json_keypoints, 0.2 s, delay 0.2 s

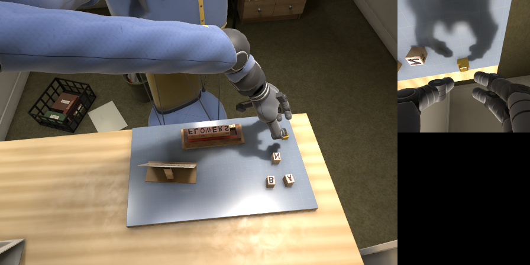R 665 73 909, 24 49 -84, -81 57 10, 32, tips 0 -28 177, 15 26 178, -15 26 178. Camera 944 -336 1572, -48 21 -85, 46 89 -4
{"arm": {"points": [636.7, 14.5, 1009.6, 686.5, 58.2, 906.3, 644.4, 87.9, 911.5], "thumb": [0.0, -28.1, 176.7], "index": [15.2, 26.3, 177.7], "middle": [-15.2, 26.1, 177.7]}}

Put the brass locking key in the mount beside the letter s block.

{"arm": {"points": [659.2, 24.7, 981.6, 697.2, 76.8, 877.1, 656.9, 106.8, 890.3], "thumb": [0.0, -27.5, 176.7], "index": [15.2, 26.1, 177.7]}}
